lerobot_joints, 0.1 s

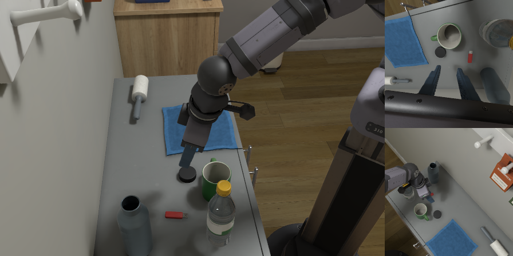R joints 39 40 86 -18 47 -140, 424 -379 169, -4 -27 -96, 92 36 -14, 44. Torso joints 861. Camera 885 -46 801, -59 -41 -69, -57 82 0
{"j1.pos": 39.2, "j2.pos": 39.9, "j3.pos": 86.0, "j4.pos": -18.4, "j5.pos": 47.2, "j6.pos": -139.8, "grip.pos": 34, "t1.pos": 860.7}

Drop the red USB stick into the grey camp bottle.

{"j1.pos": 39.2, "j2.pos": 50.3, "j3.pos": 74.3, "j4.pos": -9.9, "j5.pos": 51.1, "j6.pos": -148.7, "grip.pos": 34, "t1.pos": 860.7}
